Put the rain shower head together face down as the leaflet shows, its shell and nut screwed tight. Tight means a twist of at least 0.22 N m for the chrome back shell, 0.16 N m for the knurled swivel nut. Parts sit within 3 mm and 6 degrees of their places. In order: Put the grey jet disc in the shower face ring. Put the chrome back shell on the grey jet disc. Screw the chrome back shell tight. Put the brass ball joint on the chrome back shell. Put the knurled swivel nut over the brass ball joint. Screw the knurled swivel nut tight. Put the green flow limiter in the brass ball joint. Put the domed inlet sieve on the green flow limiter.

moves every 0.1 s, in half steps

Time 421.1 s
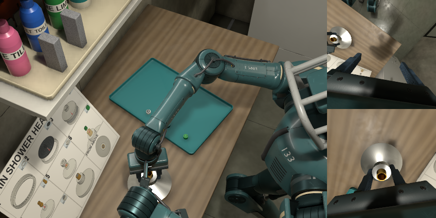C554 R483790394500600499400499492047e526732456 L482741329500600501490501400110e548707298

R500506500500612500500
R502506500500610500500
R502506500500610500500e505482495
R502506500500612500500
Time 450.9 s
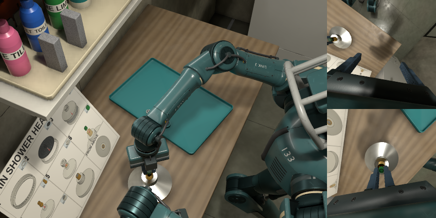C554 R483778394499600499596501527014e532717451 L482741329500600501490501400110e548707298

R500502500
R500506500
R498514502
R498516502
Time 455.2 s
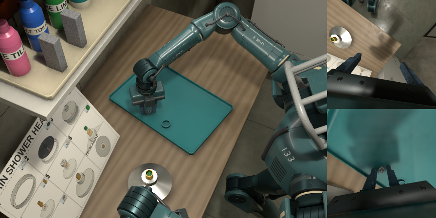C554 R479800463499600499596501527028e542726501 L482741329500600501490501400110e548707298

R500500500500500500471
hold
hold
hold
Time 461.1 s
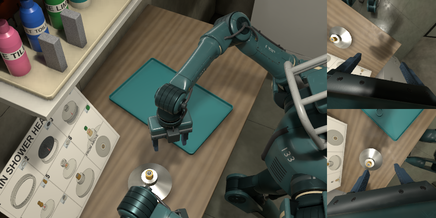C554 R499756402499600500597501524070e542703464 L482741329500600501490501400110e548707298

done
